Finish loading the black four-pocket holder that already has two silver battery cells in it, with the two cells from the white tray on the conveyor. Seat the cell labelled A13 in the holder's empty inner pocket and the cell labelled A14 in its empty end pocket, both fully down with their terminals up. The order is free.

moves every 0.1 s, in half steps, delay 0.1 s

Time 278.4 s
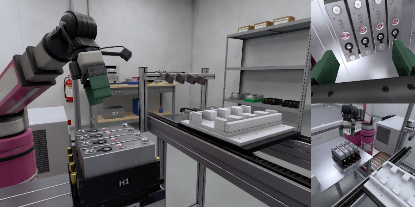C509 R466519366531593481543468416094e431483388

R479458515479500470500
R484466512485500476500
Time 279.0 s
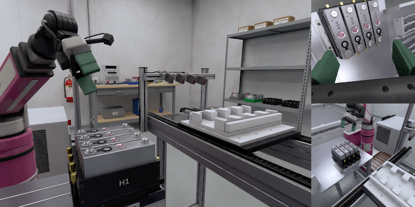C509 R461509369552579467533446422094e417482397

hold
R500498503
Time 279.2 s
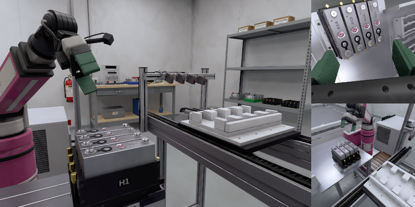C509 R461509369552579467533446422094e417482397

hold
hold
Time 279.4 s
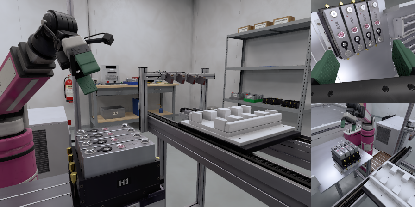C509 R461509369552579467533446422094e417482397

hold
hold
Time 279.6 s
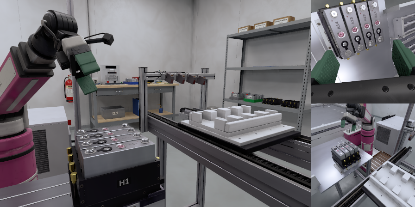C509 R461509369552579467533446422094e417482397

hold
hold
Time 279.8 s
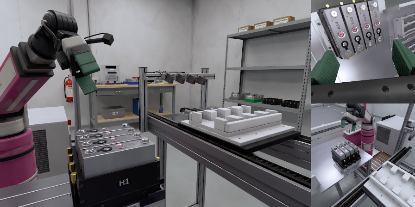C509 R461509369552579467533446422094e417482397

done
